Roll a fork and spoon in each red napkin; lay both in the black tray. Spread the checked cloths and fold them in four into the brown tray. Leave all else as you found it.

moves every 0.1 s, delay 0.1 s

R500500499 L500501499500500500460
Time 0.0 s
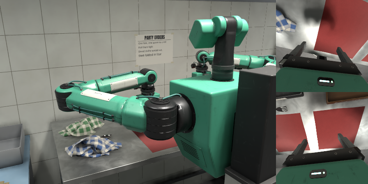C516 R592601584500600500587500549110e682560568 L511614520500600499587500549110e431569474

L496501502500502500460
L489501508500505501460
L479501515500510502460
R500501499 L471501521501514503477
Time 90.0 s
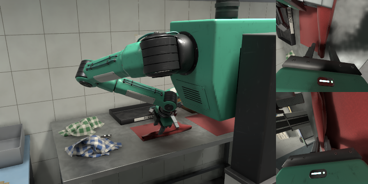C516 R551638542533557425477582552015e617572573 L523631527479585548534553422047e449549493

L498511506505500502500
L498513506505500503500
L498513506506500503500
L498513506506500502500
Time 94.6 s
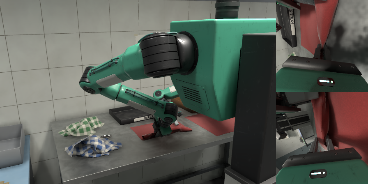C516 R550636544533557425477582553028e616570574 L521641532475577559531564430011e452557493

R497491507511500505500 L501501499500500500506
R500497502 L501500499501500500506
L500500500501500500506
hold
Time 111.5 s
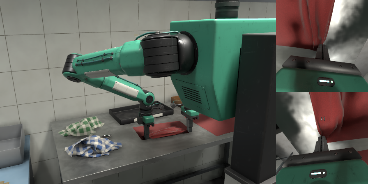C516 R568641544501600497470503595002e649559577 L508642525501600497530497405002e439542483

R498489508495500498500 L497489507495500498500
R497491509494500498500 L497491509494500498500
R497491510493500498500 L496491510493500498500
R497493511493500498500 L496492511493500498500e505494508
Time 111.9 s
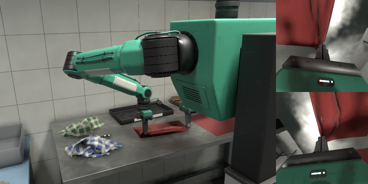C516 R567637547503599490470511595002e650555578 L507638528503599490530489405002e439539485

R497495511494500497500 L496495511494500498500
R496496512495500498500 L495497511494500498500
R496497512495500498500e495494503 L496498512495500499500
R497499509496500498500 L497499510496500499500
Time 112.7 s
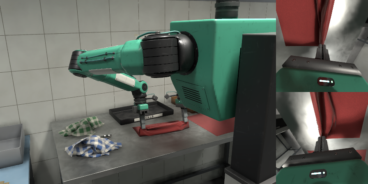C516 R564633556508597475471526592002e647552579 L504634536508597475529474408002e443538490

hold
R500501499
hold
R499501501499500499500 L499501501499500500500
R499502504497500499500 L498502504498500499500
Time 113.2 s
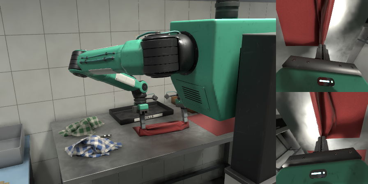C516 R564633556508597475471526592002e647552579 L504634536508597475529474408002e443538490

R498503508496500499500 L497503508496500499500
R497503510495500499500 L496503510495500499500
R496502511495500498500 L496503511495500499500
R496503510495500498500 L497503510495500498500
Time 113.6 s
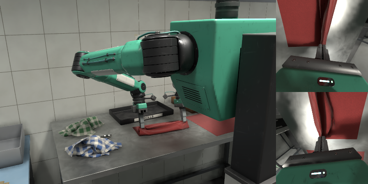C516 R563634560509595469472533590002e646553579 L503635540509595469529468410002e445540492

R496504509495500498500 L497504510494500498500
R497505509494500498500 L497505510494500498500
R497506509494500498500 L497506509494500499500
R497507509494500498500 L497508508494500499500
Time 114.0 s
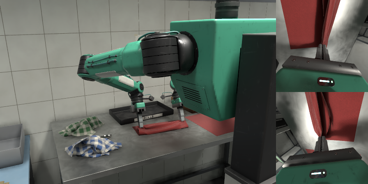C516 R561635564512592462473540588002e642555580 L501636545512592462528460413002e450544495

R497508508495500498500 L497509507495500498500
R498509506495500499500 L498509506496500498500
R498508503497500499500 L498508504497500499500e511506508
R499507502498500499500 L499507503498500500500
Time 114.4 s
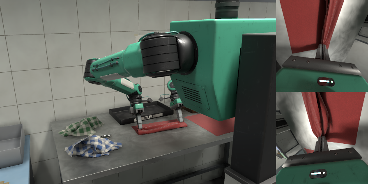C516 R560639568514587453474549583002e638557579 L500640548515588454527452417002e455548499

R500504501 L499504501499500500500
hold
hold
hold
hold
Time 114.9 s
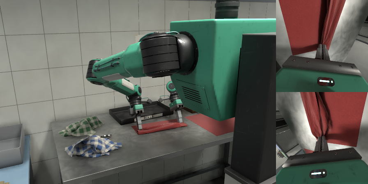C516 R560640568515587452474550583002e636559579 L500641549515587453526450417002e458549500

R501501499500500500510 L500500499500500500510
hold
hold
hold
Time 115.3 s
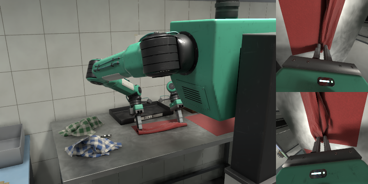C516 R560641568515587452474550583012e636559579 L500641549515587453526450417012e458549500

hold
L501501499
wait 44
R500499499 L500499499
R500496499 L500496499
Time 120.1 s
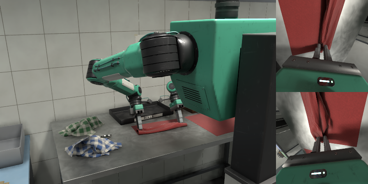C516 R560641568515587452474550583012e636559579 L500641549515587453526450417012e458549500

R500495499 L500495499
hold
hold
hold
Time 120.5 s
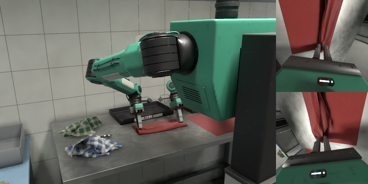C516 R560639568515587452474550583012e637558579 L500640549515587453526450417012e457549500

R500495500500500500512e498495502 L500495500500500500512
R500490501e500491503 L500490500
R501489499504500502500 L500489498504500501500
R502492496509500503500 L501492495509500503500
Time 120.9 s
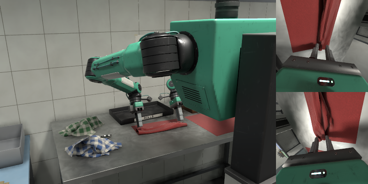C516 R560636569514587453474549583024e637556580 L500637549515587453526451417024e457547500

R504497494513500504500 L502496491513500505500
R504501492515500504500 L504500489515500505500e481484486
R505503491516500505500 L504503488516500505500e483485487
R505502491516500505500 L504502489516500505500
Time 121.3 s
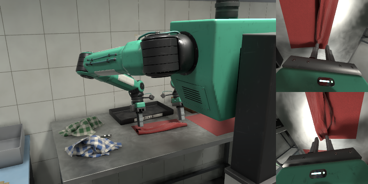C516 R561635566509595471472530591024e643553580 L501636546508595471529470409024e449541495

R505502491516500506500 L504502488516500505500
R504502491515500505500 L504501489515500504500
R504502493512500504500 L504501491512500503500
R503501495509500503500 L502501493509500503500
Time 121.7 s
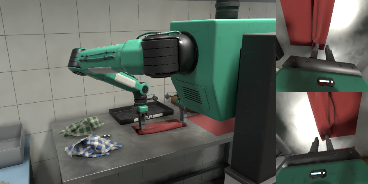C516 R563635563502600494470507595024e648551579 L502636542502600494530494405024e443536490

R502501497505500502500 L501501496
hold
L501501499500500500500
R500500499
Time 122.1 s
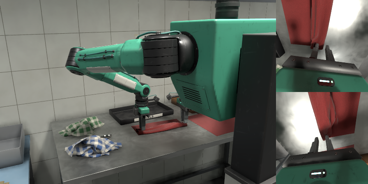C516 R564636562500600500470500595024e650552579 L503636540500600500530500405024e441536488

hold
L500500499
hold
R500502500 L500502500
R500505500500499500500 L500505499500499500500
R500508499 L501508498e502502502
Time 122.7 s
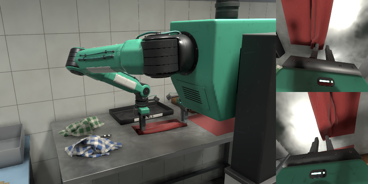C516 R564636562500600500470500595024e650552579 L503637540500600500530500405024e441536488

R499511499500499500500 L501511498501499500500e502503502
R499513499500498500500 L501513498501498500500
R500515499 L501514498
R500513500500499500500 L501512498500499500500
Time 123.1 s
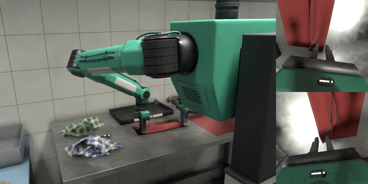C516 R563641562500600500468500595024e648554579 L503641540500600500533500405024e442538489

R500509500501499500500 L501510498500499500500
R499506499 L501506499500499500500
hold
hold
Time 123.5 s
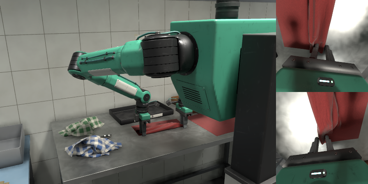C516 R563644562500600501467499594024e647556578 L503644540500600500534500406024e443540489

hold
R501502499499500500497 L500503499500500500497
hold
R501503499500500500497 L500503498500500500497
hold
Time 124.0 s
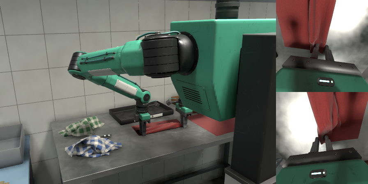C516 R563644562500600500467500594021e648556578 L503644540499600501534501406021e443540489

R501502499499500499497 L501503498499501499497
Re497498501
R501503499500500500497 L500503498500500500497
R501503499500500500500
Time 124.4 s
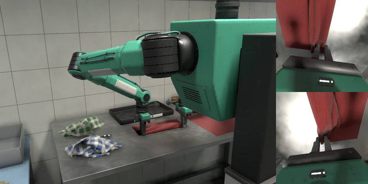C516 R563644562500600500467500594015e647555578 L503644540500600500533500406016e443540489

R501502498500500500497 L501503498499500500497
R501502499
R501503499499500499497 L500503498500500500497
hold
